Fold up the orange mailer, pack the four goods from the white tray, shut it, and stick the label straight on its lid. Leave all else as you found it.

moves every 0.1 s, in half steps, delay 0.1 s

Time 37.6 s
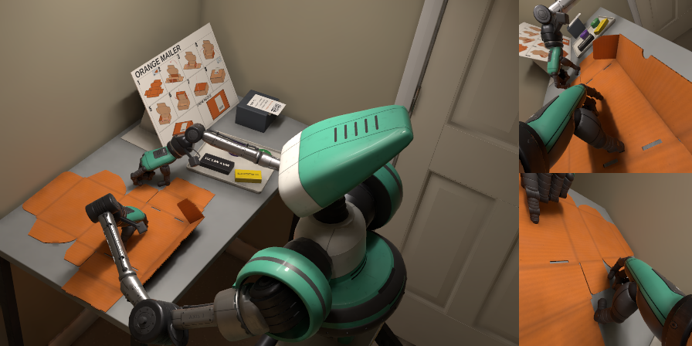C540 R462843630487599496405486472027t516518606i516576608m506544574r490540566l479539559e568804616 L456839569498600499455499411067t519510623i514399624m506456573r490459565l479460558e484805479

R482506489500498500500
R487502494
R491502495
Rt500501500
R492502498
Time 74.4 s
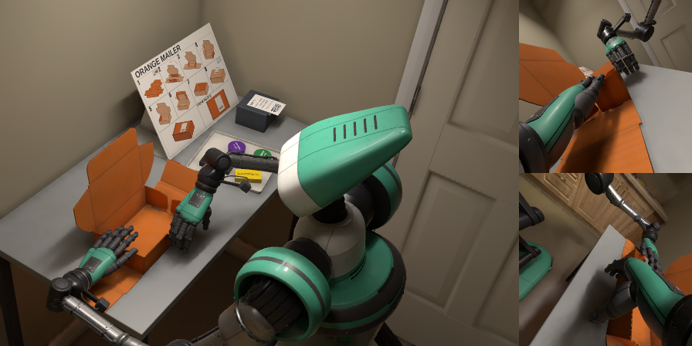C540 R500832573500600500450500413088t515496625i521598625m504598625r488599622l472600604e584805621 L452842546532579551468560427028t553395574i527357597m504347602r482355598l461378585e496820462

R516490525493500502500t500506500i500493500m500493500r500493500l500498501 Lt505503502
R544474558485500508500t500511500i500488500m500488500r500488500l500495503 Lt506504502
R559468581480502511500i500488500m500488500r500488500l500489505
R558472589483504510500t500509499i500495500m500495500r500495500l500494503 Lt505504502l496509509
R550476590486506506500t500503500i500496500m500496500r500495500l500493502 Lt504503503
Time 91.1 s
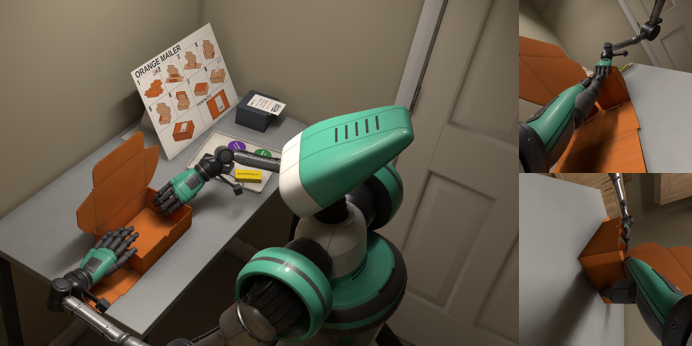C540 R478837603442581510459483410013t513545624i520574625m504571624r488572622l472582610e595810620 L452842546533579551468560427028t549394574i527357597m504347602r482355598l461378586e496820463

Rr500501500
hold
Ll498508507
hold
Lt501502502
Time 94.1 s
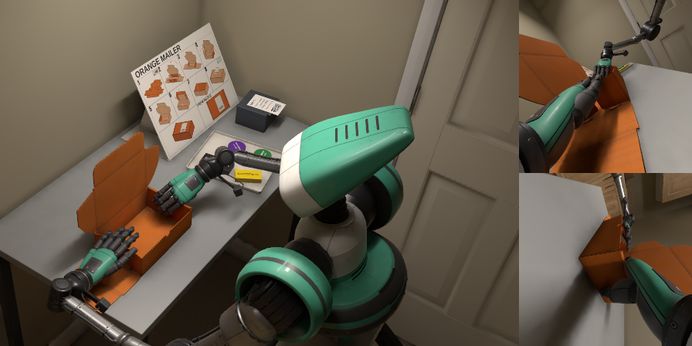C540 R479838603443581513458484411006t512546624i520566623m504567623r488571621l472582610e595810620 L453843546533580550469560426027t549394573i527357597m504347602r482355598l460376583e496820463

Lt502503503l499506506
Rt507529485i500499500m500499500 Ll498507507
R492538492t506524489i500502501m500501501 Lt502502503
Rt505521491i500504501m500502501 Lt501502503l498507507
Rt505518493i501504501r500501500
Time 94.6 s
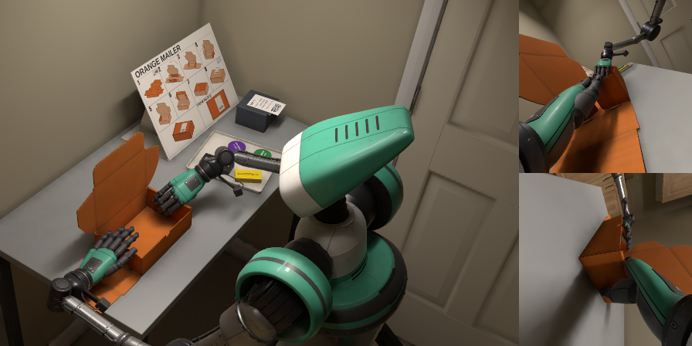C540 R478838603443581512458484411008t512546624i520570624m504568624r488571622l472582610e595810620 L453842546533580550468560426028t550394574i527357597m504347602r482355598l460377585e496820463

Rt505516493i501503500m500502500
R493536494t505515494 Ll498507507
Rt505515494i500501500l500501500
Rt505514495i500501501r500499500
Ll498507507
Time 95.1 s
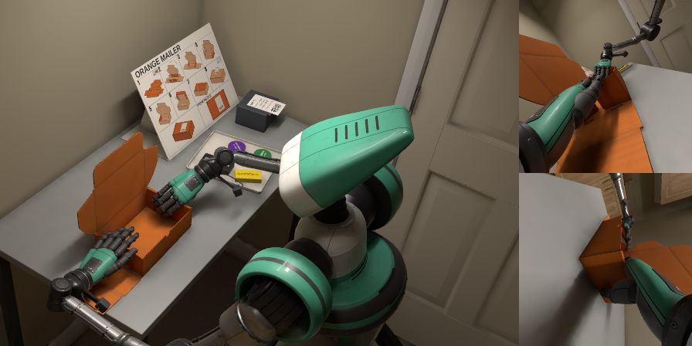C540 R478838603442581511459483410013t511545624i521575625m504570624r488571622l472583610e594810620 L453842546533580551468560427028t550395574i527357597m504347602r482355598l460378585e496820463

Rt505514495
Rt505514495m500501500r500501500
Rt506519492i500497499m500499500r500501500 Ll498506506
R495538496t507530485i500490498m500496499
Rt508534482i500488498m500494499r500498499l500499500
R495538495
Ri500495499m500498499r500498500
Rr500499500
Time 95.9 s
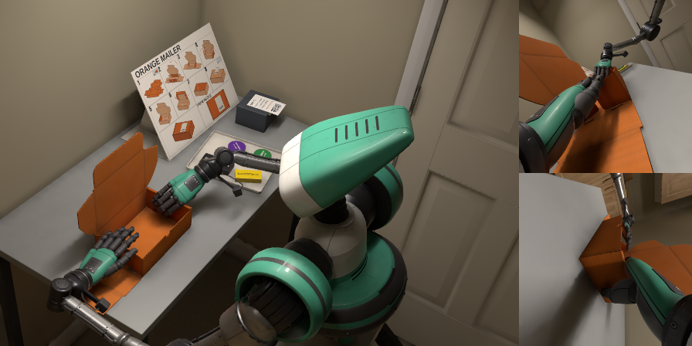C540 R478838603443581512458484411005t511546624i521566624m504567623r488570621l472582610e594810620 L453842545533580551468560427028t550395574i527357597m504347602r482355598l460378585e496820463

hold
Rr500502500
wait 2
R495532495t505522490i500498500m500499500r500499500 Ll499506507
R495526495501488504500t501505498i500499500r500499500
R495518495t500499500i500501500m500501500l500501500 Ll499506507
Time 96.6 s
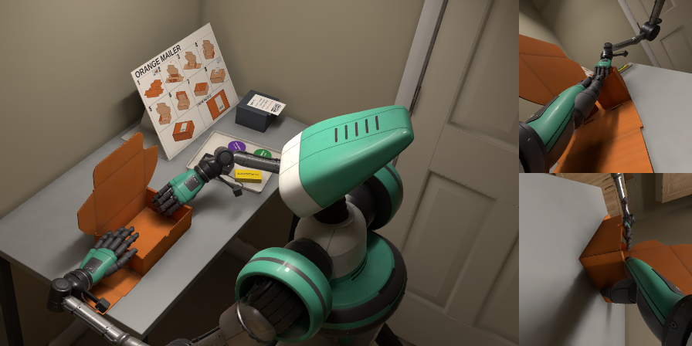C540 R478838603443582511459484410007t511545624i521567624m504567623r488571621l472582610e594810620 L452842546533580551468560427028t550395574i527357597m504347602r482355598l460376585e496820463

R495514496t500499500i500502500m500502500r500502500l500502500 Lt500501502l499506506
Rt500500499i500503500m500503500r500503500l500503500 Ll498506506
R497514497t500501499r500502500l500501500
R497514495501496504500m500499500r500499500l500499500 Ll497507507
R495516495m500497500r500497500l500497500
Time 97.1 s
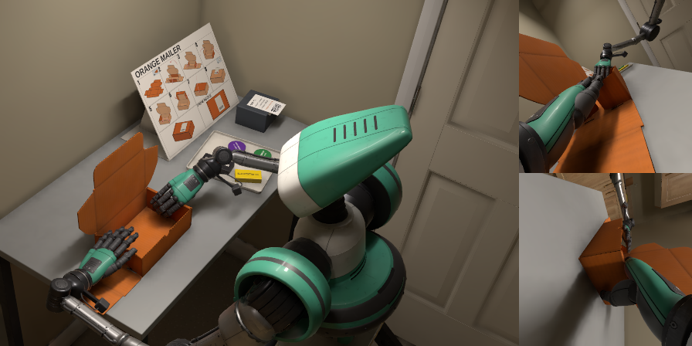C540 R478838602442581509462483409014t511540624i521570624m504569623r488573621l472584610e594810620 L452842546533580551468560427028t549395574i527357597m504347602r482355598l461376584e496820463

R494516492t500504499m500496500r500496500l500496500 Ll497508508
R494518492m500496500r500496500l500496500 Lt501501501l496508508
R494522492t500506499m500496500r500496500l500496500
R496528493t501507498m500496499r500495500l500496500
R495532495m500497500l500496500
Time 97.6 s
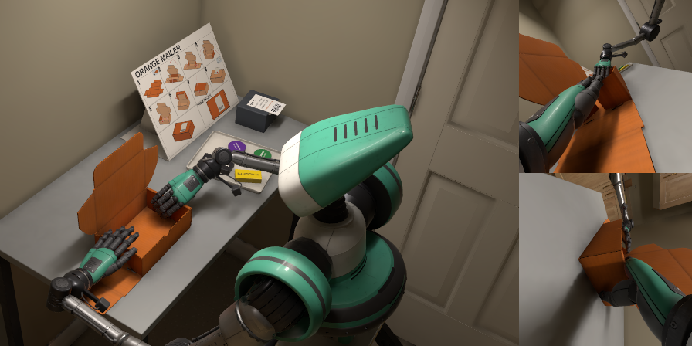C540 R478838602441580508463482409013t510539625i521570624m504563623r488567621l472578610e594810619 L452842546533580551468560427028t549395574i527357597m504347602r482355598l460377584e496820463

R495536495t501508497m500498500l500495500
R495538495t501509497l500495500 Ll498508508
Rt502510497l500495500
Rt502511497l500496500
Rl500496500 Ll498509508
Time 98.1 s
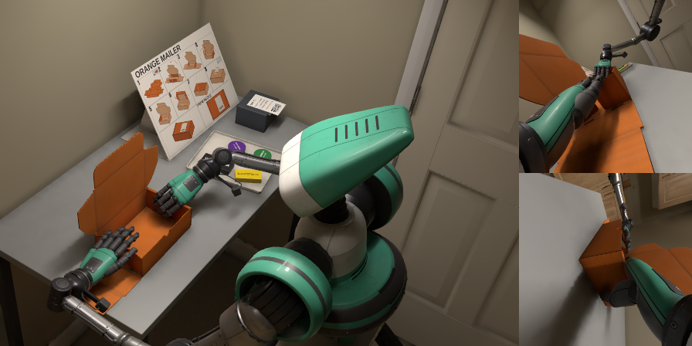C540 R478838602442581507463481409012t509539625i521570624m504562623r488564621l472571610e593811619 L452842546533580551468560427028t549395574i527357597m504347602r482355598l460377584e496820463

Rt503512497l500496500 Ll498509509
Rl500496500
Rt504513496m500499499
Rt504514496
hold
Rt504515495
